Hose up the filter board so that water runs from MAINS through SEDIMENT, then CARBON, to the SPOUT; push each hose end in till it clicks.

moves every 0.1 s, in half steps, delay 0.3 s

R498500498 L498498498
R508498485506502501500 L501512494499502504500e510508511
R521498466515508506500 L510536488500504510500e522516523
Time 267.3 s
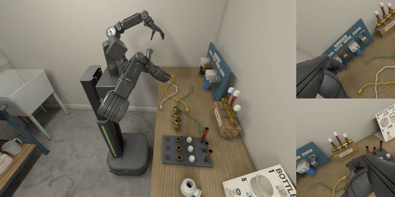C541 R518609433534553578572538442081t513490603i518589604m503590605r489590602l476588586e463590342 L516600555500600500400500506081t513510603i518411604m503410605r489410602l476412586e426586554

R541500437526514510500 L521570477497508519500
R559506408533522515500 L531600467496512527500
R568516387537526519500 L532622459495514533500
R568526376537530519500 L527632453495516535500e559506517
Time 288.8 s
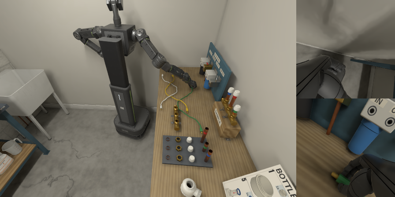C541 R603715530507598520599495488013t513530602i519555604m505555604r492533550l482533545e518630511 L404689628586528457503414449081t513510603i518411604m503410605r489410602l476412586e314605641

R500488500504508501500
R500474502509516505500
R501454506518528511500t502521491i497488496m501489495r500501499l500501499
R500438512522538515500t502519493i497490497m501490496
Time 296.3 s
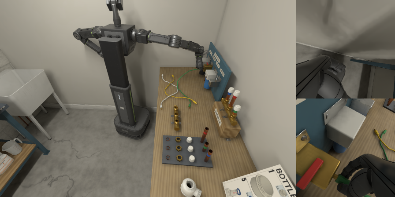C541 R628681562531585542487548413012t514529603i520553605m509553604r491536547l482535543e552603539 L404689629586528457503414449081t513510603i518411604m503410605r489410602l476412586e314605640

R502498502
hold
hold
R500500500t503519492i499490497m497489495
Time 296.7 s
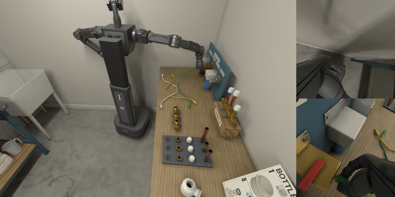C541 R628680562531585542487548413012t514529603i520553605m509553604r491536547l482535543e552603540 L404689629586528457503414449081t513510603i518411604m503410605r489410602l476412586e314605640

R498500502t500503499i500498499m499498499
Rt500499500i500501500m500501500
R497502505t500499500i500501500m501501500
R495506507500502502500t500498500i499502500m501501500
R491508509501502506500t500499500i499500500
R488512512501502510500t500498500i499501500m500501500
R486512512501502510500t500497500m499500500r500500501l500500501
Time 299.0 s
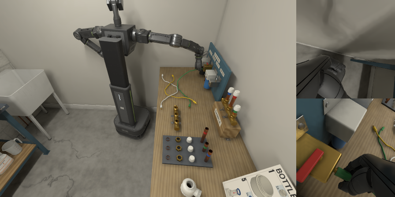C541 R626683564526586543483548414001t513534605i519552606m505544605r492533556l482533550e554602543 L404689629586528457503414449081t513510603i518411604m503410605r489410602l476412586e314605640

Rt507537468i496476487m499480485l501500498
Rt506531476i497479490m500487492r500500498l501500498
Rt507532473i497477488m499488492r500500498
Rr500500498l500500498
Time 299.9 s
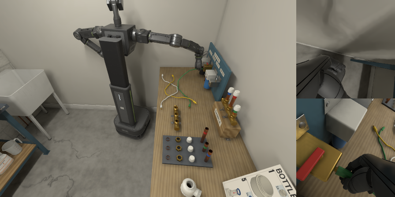C541 R626684565526587543483548414000t514544600i519548604m504535599r492534551l482533546e554602543 L404689629586528457503414449081t513510603i518411604m503410605r489410602l476412586e314605640

R510498497500508498500
R516498496r500500498
R521500493l500501499
R525500492r500501498
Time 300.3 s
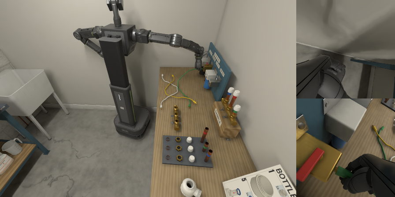C541 R626684565528586542481548414000t513544600i519548604m504535599r492534550l482534544e554602544 L404689629586528457503414449081t513510603i518411604m503410605r489410602l476412586e314605640

R527500492
R527500492
hold
Rm499489493r499501498
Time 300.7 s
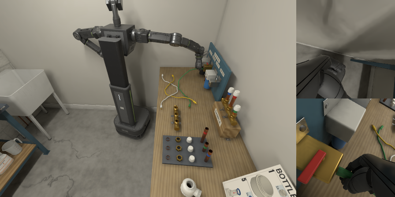C541 R628683565529586541480548414000t513544600i519548604m504535599r492535549l482535543e556602549 L403689629586528457502414449081t513510603i518411604m503410605r489410602l476412586e314605640

hold
hold
hold
R511500490t506527479i498481491m499493496r500499499l500500501
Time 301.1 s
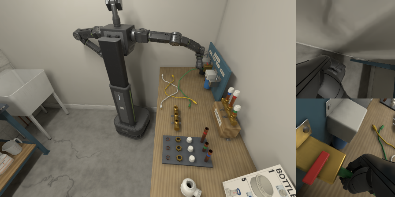C541 R628684565529586541480548415000t513544600i519548604m504535599r492536548l482535543e556602550 L403689629586528457502414449081t513510603i518411604m503410605r489410602l476412586e314605640

R503500491t502506495i500495498m501507503r500498502l500500502
R497502492t500481503i501509501m501523506r500497506l501498506
R491500493t500474504i502514501m501527506r500499504l500499504
R489498494t499470504i501515501m501528506
R490496498t499484502i501508501m500511502r500500503l500500501
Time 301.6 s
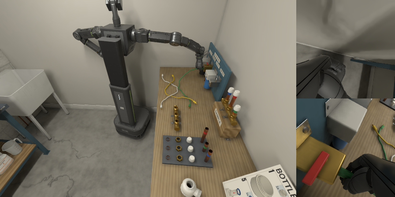C541 R628684565530586541480548415000t513543600i519548604m504536599r491536549l482535544e556602548 L404689629586528457502414449081t513510603i518411604m503410605r489410602l476412586e314605640

Rt500495501i500502500l500500501
Rm500499500l500500501
Rl500500501
Rt500501500
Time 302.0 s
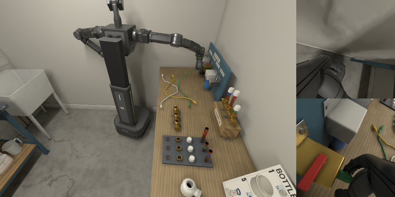C541 R628684564529586541480548415036t513515604i520563606m505563605r491534554l482533548e555602545 L405689628586528457503414449081t513510603i518411604m503410605r489410602l476412586e315605640

hold
Rl501500501
R497492496
R497484492
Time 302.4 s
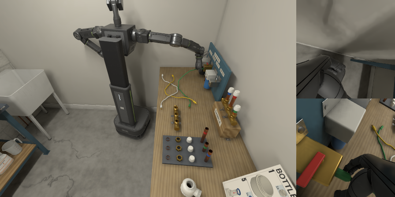C541 R627684564529586541480548414034t513516605i520562605m505562605r491534555l482533549e555602545 L404689629586528457503414449081t513510603i518411604m503410605r489410602l476412586e314605640

R494468485l500499501e490494471
R489450477
R481432470
R473414470
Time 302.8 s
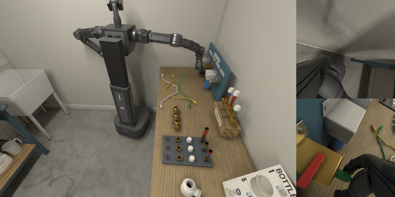C541 R627682563529586541480548414033t513517605i520562605m505562605r491534555l482533550e554602543 L404689629586528457503414449081t513510603i518411604m503410605r489410602l476412586e314605640

R468412473499490496500e456486422
R462418477496472488500e454474420
R457436484493456481500e444460425
R446454492491444477500e440452424
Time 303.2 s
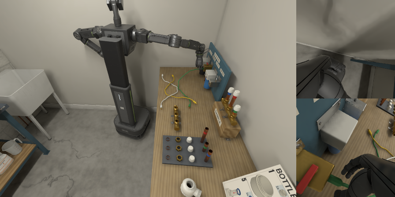C541 R624672559529586541480548414033t513517605i520562605m505562605r491534555l482532550e549601532 L404689629586528457503414449081t513510603i518411604m503410605r489410602l476412586e314605640

R437474499490440475500
R430494504488438475500
R429510511488440475500
R427520515487440478500
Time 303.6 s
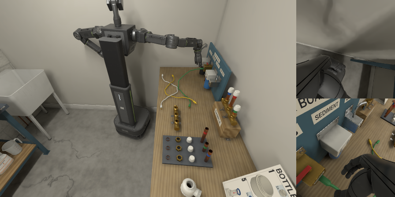C541 R617662557527585545505545411033t513517605i520562605m505562605r491534555l482532550e540594520 L404689629586528457503414449081t513510603i518411604m503410605r489410602l476412586e314605640

R430528519487440478500
R430532521487440478500
R429536523487440478500
R427536527485440478500
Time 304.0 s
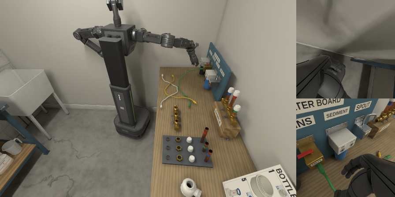C541 R606663558524585547541535416033t513517605i520562605m505562605r491534555l482532550e531590512 L404689628586528457503414449081t513510603i518411604m503410605r489410602l476412586e314605640

R426536531483440480500
R426538535481440481500e477514483
R425540538481440481500
R423540542479440483500
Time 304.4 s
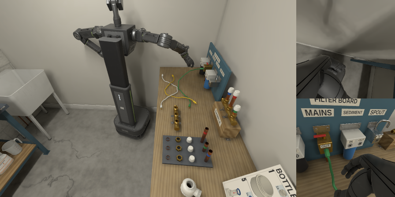C541 R595669562519587547570521432033t513517605i520562605m505562605r491534555l482532550e526590508 L404689628586528457503414449081t513510603i518411604m503410605r489410602l476412586e314605640

R422540544479440483500
R418542549478440485500
R417546551476440487500
R419554555474440492500
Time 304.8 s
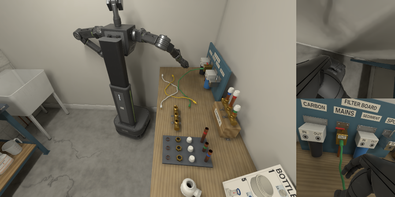C541 R582676568513590542591506458033t513517605i520562605m505562605r491534555l482532550e524593506 L404689628586528457503414449081t513510603i518411604m503410605r489410602l476412586e314605640

R427568553475440494500
R439584550475438496500
R456588543479446497500e558540548
R476580530484458498500e570522564
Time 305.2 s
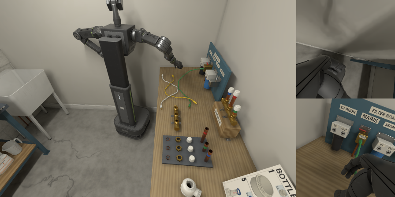C541 R569684576507594533599496490033t513517605i520562605m505562605r491534555l482532550e528597509 L404689628586528457503414449081t513510603i518411604m503410605r489410602l476412586e314605640

R489560520490474501500e569504567
R494534511494486501500e550494553
Re527494528
hold
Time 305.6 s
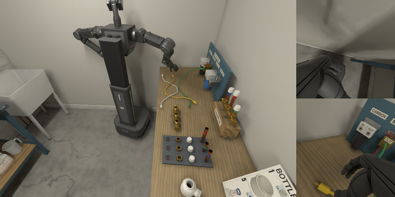C541 R562698582502597523598494519033t513517605i520562605m505562605r491534555l482532550e538601518 L404689629586528457503414449081t513510603i518411604m503410605r489410602l476412586e314605640

hold
R500500498
hold
R502504500
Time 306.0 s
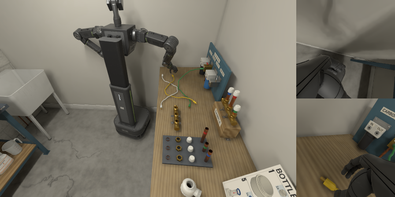C541 R561701583500598521597495524033t513517605i520562605m505562605r491534555l482532550e542600522 L404689629586528457503414449081t513510603i518411604m503410605r489410602l476412586e314605640

R505518509500506500500
R509536519500512500500
R510560525500514500500
R510574529500512500500
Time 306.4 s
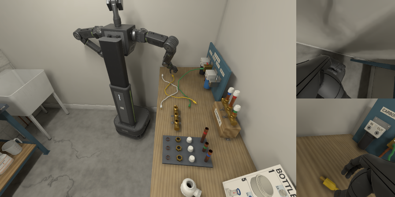C541 R561701583500598521597495523033t513517605i520562605m505562605r491534555l482532550e543601523 L404689629586528457503414449081t513510603i518411604m503410605r489410602l476412586e314605640

R506568523500508500500
R500550516
R497526507
hold
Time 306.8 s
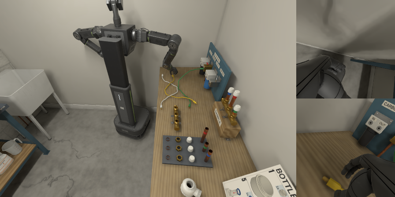C541 R563710586502598522598495517033t513517605i520562605m505562605r491534555l482532550e554604544 L404689629586528457503414449081t513510603i518411604m503410605r489410602l476412586e314605640

R498504498
Rt500502500i500498500m500497500
Rt500503500m500498500e497504496
Rt501514497i499493499m500493498r500500498l500501498
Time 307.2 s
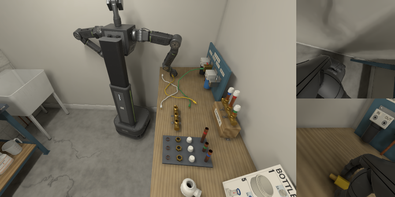C541 R563715588502598522599495515032t513518604i520562605m505562605r491534555l482532550e556606550 L404689629586528457503414449081t513510603i518411604m503410605r489410602l476412586e314605640

Rt502527491i499487497m499488496l501500498
Rt504533486i498483495m499484494r500500497l501500498
Rt499491502i501503501m500503502r500500501l500500501
Rt499487503
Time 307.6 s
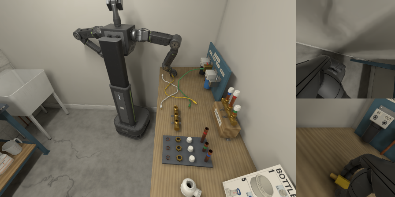C541 R563715588502598521599495515020t513525603i519557605m505557604r491534554l482533549e556607549 L404689629586528457503414449081t513510603i518411604m503410605r489410602l476412586e314605640

Rt499497502i500501501m500502502
Rt501515496i499492498m500494498r500500499l500500499
Rt503528488i498485495m500487495r500500498l501500498
Rt503527487i498485495m500486494
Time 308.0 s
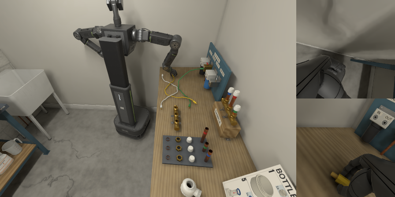C541 R563715588502598521599495515020t513524604i520558605m505556604r492534555l482533550e556607549 L404689629586528457503414449081t513510603i518411604m503410605r489410602l476412586e314605640

Rt502521491i499488496m499489496r500500498l501501498
Rt502523490i499486496m499488496r500500498l501500498
Rt503526487i499485495m499486495r500500498l500500498
Rt503528485i498484494m499486494r500500498l500500498
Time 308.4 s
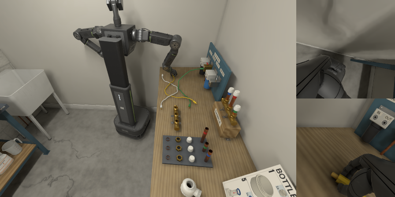C541 R563715588502598521599495515012t514530603i519555605m506554604r492534553l482533548e556607549 L404689629586528457503414449081t513510603i518411604m503410605r489410602l476412586e314605640

Rt504530485i497483494m499484494r500500498l500500498
Rm499484493r500500498
Rr500501498l500501498
R500492498500504502500
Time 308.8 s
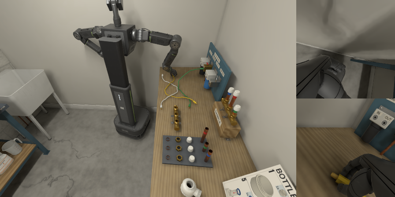C541 R563715588502598521599494515012t513530603i520554605m505554604r492534551l482533545e556607549 L404689629586528457503414449081t513510603i518411604m503410605r489410602l476412586e314605640

R500474498503510504500
R506450501507520507500
R511426504512534510500t503530484r500501499l500501499e477458429
R519412505514544514500e470452422
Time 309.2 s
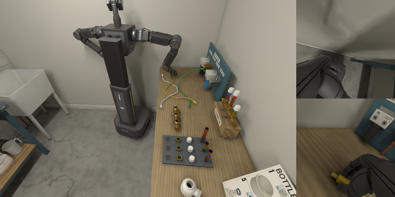C541 R563715588502598521599495514012t514530603i519554605m505553604r492535548l482534543e555606548 L404689629586528457503414449081t513510603i518411604m503410605r489410602l476412586e314605640

R527404508515550516500
R534406511515552516500
R539408514517554516500
R543414516517554516500
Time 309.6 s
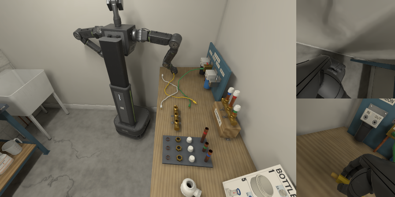C541 R565703589501596527600501495012t513530603i519554605m505553604r492536547l482535543e551599536 L404689629586528457503414449081t513510603i518411604m503410605r489410602l476412586e314605640

R547418517517554516500
R553422518517554516500
R557426518517554516500
R563432519517554516500
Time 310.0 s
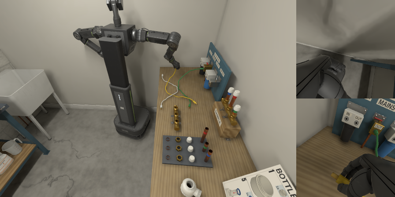C541 R572689591501594535594511466012t513530603i519554605m505553605r492536547l482535542e546595528 L404689629586528457503414449081t513510603i518411604m503410605r489410602l476412586e314605640

R567442518517554516500
R573454517515554516500
R579468516515554516500
R583482516517554516500
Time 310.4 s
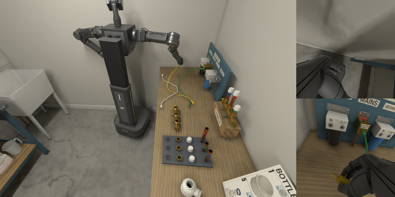C541 R581677594505591542578523442012t512530603i519554605m505554605r492536547l482535542e546594527 L404689629586528457503414449081t513510603i518411604m503410605r489410602l476412586e314605640

R585496516517556516500
R585506516516556514500
R585514514516556514500
R583520512516554514500
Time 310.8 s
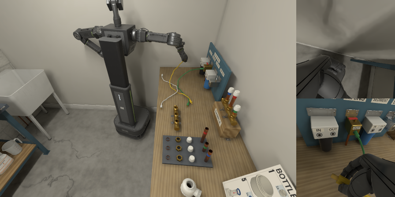C541 R595672598510587548554535424012t511530603i519553605m505554605r492536547l482535542e549596533 L404689629586528457503414449081t513510603i518411604m503410605r489410602l476412586e314605640

R582524510516554514500t508530484i499485494m499483491
R582526506516554514500
R581528502516556514500
R573524499514550512500
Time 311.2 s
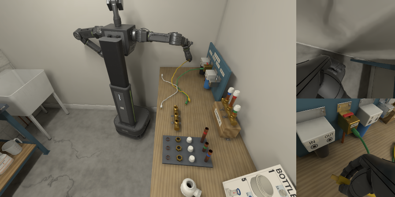C541 R609674600518584551526546415012t510530603i519553605m505555605r492536547l482535542e554599543 L404689629586528457503414449081t513510603i518411604m503410605r489410602l476412586e314605640

R559518499511542508500
R538510498507528505500
R520504497
hold
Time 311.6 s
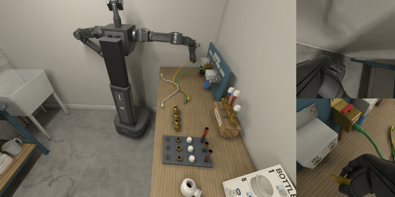C541 R622679601526581552496555416012t511530603i521553605m504554605r492536547l482535542e558602556 L404689629586528457503414449081t513510603i518411604m503410605r489410602l476412586e314605640

Rt509530484i497485494
R498498498500502500500
hold
hold
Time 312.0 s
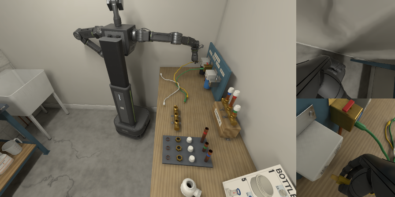C541 R626680601529581551488556418012t511530603i521553605m504554605r492536547l482535542e558603559 L404689629586528457503414449081t513510603i518411604m503410605r489410602l476412586e314605640

R498498498
R493498495 B502499500
R487498492 B504496500
R480498487 B507494500
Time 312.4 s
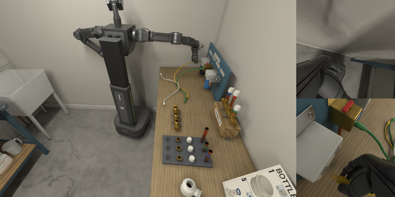C541 R626680601530581551487556418012t512529604i520553605m503554605r492536547l482535542e558603559 L404689629586528457503414449081t513510603i518411604m503410605r489410602l476412586e314605640

R478500485 B509493501
R478500485 B510493501
R476500487 B508493501
R480498491 B505495500
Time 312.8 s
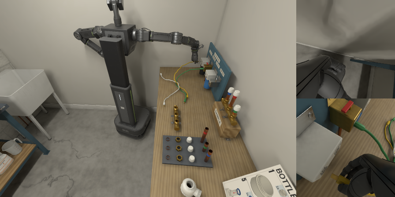C541 R626680601530581551488556418012t512529604i520553605m503554605r492536547l482535542e561603557 L406689630586528457503414449081t513510603i518411604m503410605r489410602l476412586e317605642

hold
R491494493
hold
hold
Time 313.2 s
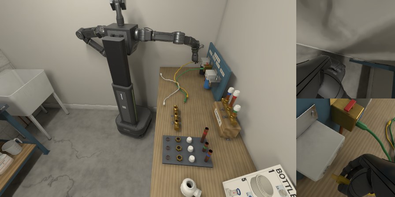C541 R627681601530581551488556418012t512529604i520553605m503554605r492536547l482535542e563601555 L410689632586528457503414449081t513510603i518411604m503410605r489410602l476412586e320605643

hold
L500500500
hold
hold
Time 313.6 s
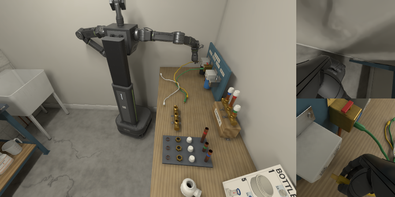C541 R626680601530581551488556418012t512529604i520553605m503554605r492536547l482535542e562601555 L410689631586528457503414449081t513510603i518411604m503410605r489410602l476412586e320605643

hold
R505496495
R513496494
R517496493
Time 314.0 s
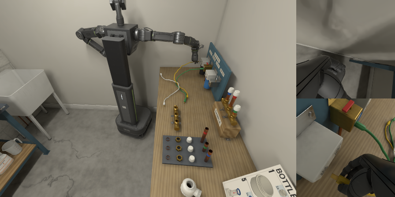C541 R626680601530581551488556418012t512529604i520553605m503554605r492536547l482535542e562601555 L410689631586528457503414449081t513510603i518411604m503410605r489410602l476412586e320605643

R516498496t508530484i497483494
R514498496
R512498496
hold
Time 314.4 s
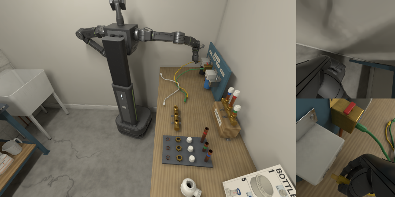C541 R628680600530581551488556418012t512529604i520553605m503554605r492536547l482535542e563602556 L410689631586528457503414449081t513510603i518411604m503410605r489410602l476412586e320605643

hold
hold
hold
R492498501
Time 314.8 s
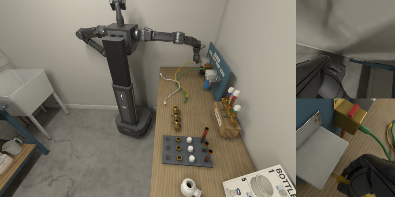C541 R630680600530581551488556418012t514529604i517554605m503553604r492536547l482535542e563602558 L410689632586528457503414449081t513510603i518411604m503410605r489410602l476412586e320605643

R488496502
R484496504
R486496504t504530484i500482493m501485493
R490496503
